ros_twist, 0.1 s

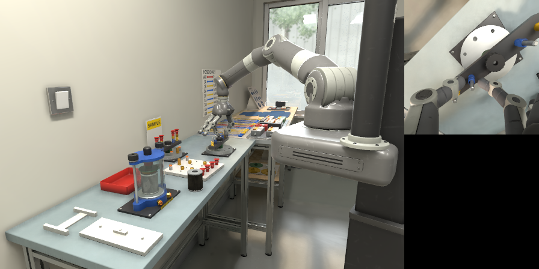R 707 -316 946, 1 2 -100, 38 93 2, 24, tips 0 -25 176, 30 123 158, 0 23 178, -30 124 158. Base. Camera -173 772 1257, 67 -71 -22, -73 -69 -3

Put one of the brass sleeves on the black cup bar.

twist: {linear: {x: -0.002, y: 0.013, z: 0.119}, angular: {x: 0.00, y: 0.00, z: -0.04}}
gripper: {position: 0.025}
thumb: {thumb_x: 0.000, thumb_y: 0.000, thumb_z: 0.000}
index: {index_x: 0.000, index_y: 0.000, index_z: 0.000}
middle: {middle_x: 0.000, middle_y: 0.000, middle_z: 0.000}
ring: {ring_x: 0.000, ring_y: 0.000, ring_z: 0.000}
cmd_vel: {linear: {x: 0.000, y: 0.000}, angular: {z: 0.00}}
